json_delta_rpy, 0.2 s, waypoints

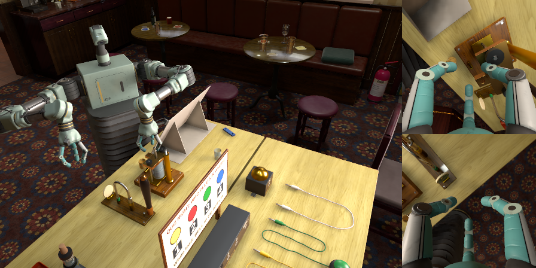R 464 -301 210, 33 -6 -94, -62 -77 -16, 53, tips 0 -34 146, 30 17 147, -30 17 146. L 500 40 172, 0 0 -100, 87 49 0, 54, tips 0 35 146, 30 -17 147, -30 -18 147. Base. Camera 1636 -290 1085, -71 38 -59, 49 87 -3

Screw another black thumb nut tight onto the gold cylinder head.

{"right": {"position": {"x": 0.5, "y": 0.8, "z": 0.0}, "rotation": {"roll": -0.1, "pitch": 0.1, "yaw": 0.0}, "grip": 0.38, "thumb": {"thumb_x": 0.0, "thumb_y": 0.0, "thumb_z": -0.1}, "index": {"index_x": 0.0, "index_y": -0.1, "index_z": 0.1}, "middle": {"middle_x": 0.0, "middle_y": 0.1, "middle_z": -0.1}}, "left": {"position": {"x": 1.3, "y": 34.2, "z": -0.6}, "rotation": {"roll": -0.1, "pitch": 0.2, "yaw": 0.2}, "thumb": {"thumb_x": 0.0, "thumb_y": 0.5, "thumb_z": 0.1}, "index": {"index_x": 0.3, "index_y": -0.2, "index_z": 0.1}, "middle": {"middle_x": -0.2, "middle_y": -0.3, "middle_z": 0.1}}, "base": {"forward": 0.1, "left": 0.2, "turn_left": 0.0}}
